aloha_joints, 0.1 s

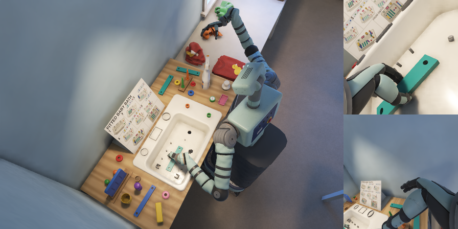R joints 70 49 4 77 136 -111 75, 550 -215 461, -30 83 -47, 94 35 0, 81, tips 12 -9 103, 18 88 104, 3 89 106. L joints -38 46 19 131 51 -61 44, 266 446 8, 0 0 -100, -97 -24 0, 31, tips 13 -17 105, 18 -60 105, 3 -60 105. Torso joints 224. Base. Camera -157 727 1597, 38 -28 -88, -71 -70 -8
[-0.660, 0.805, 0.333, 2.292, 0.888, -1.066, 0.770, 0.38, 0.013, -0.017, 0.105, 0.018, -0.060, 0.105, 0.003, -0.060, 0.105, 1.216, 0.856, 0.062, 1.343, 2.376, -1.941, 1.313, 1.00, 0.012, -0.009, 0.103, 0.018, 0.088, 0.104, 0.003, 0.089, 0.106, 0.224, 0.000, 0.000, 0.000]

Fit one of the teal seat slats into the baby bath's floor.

[-0.698, 0.867, 0.391, 2.326, 0.969, -1.065, 0.759, 0.20, 0.014, -0.033, 0.101, 0.017, -0.047, 0.102, 0.003, -0.053, 0.103, 1.216, 0.856, 0.062, 1.344, 2.376, -1.941, 1.313, 1.00, 0.013, -0.009, 0.103, 0.018, 0.089, 0.104, 0.004, 0.089, 0.106, 0.224, 0.000, 0.000, 0.000]
